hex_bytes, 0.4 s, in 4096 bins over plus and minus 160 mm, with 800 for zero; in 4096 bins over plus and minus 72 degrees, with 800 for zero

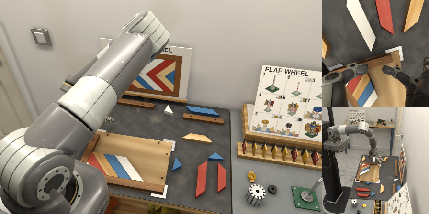R -286 877 733, 1 100 1, 50 -2 86, 34, tips 0 -30 158, 30 125 157, 0 28 160, -30 125 157. Base. Camera 1794, 2 69 73, 100 -3 0

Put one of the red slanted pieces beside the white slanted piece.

D6E8828318018026A0C6F800800800800800800800800800800800800800800800
